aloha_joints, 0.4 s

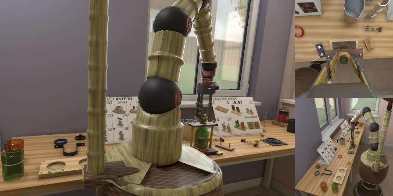R joints 48 14 29 87 0 49 -51, 423 -438 227, 0 0 -100, 4 -100 0, 48. Torso joints 202. Base. Camera -538 235 486, 93 -32 -16, -32 -95 6
[0.842, 0.252, 0.510, 1.512, 0.002, 0.859, -0.887, 0.36, 0.202, 0.000, 0.000, 0.000]

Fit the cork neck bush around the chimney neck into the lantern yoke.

[0.845, 0.260, 0.521, 1.515, 0.002, 0.837, -0.890, 0.29, 0.202, 0.000, 0.000, 0.000]
